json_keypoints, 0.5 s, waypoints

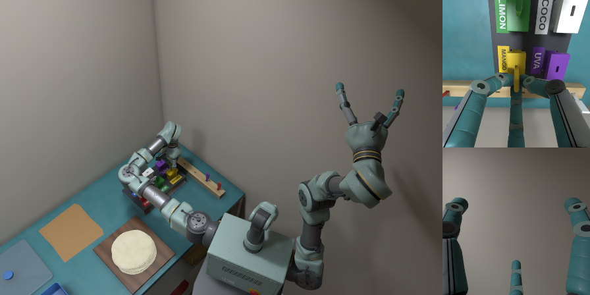R 230 -145 982, 96 21 18, 27 -86 -44, 142, tips 0 -82 147, 71 41 147, -71 41 147. L 397 519 154, -6 1 -100, -20 98 2, 3, tips 0 10 146, 9 -5 146, -7 -4 146. Base. Camera -511 -8 1533, 62 19 -76, 37 -93 7
{"right": {"points": [114.3, -170.3, 960.2, 207.4, -75.3, 1017.4, 251.6, -214.0, 946.2], "thumb": [0.0, -81.8, 146.7], "index": [70.8, 40.8, 146.7], "middle": [-70.8, 40.8, 146.7]}, "left": {"points": [403.7, 517.3, 274.2, 394.8, 529.7, 154.6, 399.3, 507.4, 154.1], "thumb": [0.0, 10.3, 145.9], "index": [8.9, -4.5, 146.1], "middle": [-6.8, -4.0, 145.7]}, "base": [0.0, 0.0, 0.000]}

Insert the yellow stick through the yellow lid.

{"right": {"points": [114.4, -170.6, 960.1, 207.6, -75.6, 1017.4, 251.8, -214.3, 946.1], "index": [70.7, 40.8, 146.8], "middle": [-70.7, 40.8, 146.7]}, "left": {"points": [403.4, 517.4, 254.2, 395.1, 528.4, 134.5, 399.0, 508.8, 134.1], "thumb": [0.0, -2.6, 139.0], "index": [-5.2, 8.3, 135.1], "middle": [5.2, 2.9, 137.8]}, "base": [0.6, 0.0, 0.000]}
